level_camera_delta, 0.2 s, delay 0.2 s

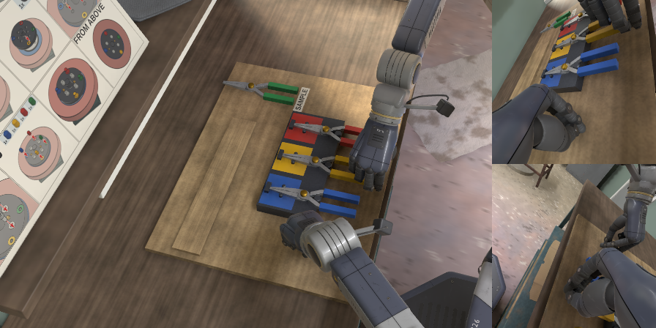R 209 1050 806, 0 100 0, -43 0 -91, 0, tips 14 43 123, 21 50 125, 6 49 124, -10 41 65, -21 39 59. L 70 1070 664, -2 100 1, 29 2 -96, 0, tips 14 -48 122, 22 -44 123, 6 -48 123, -10 -42 57, -22 -41 52. Base. Camera 1094, -4 77 64, 100 5 0

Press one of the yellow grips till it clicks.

R485500515500505500501t501503498i502498499m499499500r500500496l501501496 L503517499499500498500t508464476i495515491m498518488r499500500l500500500
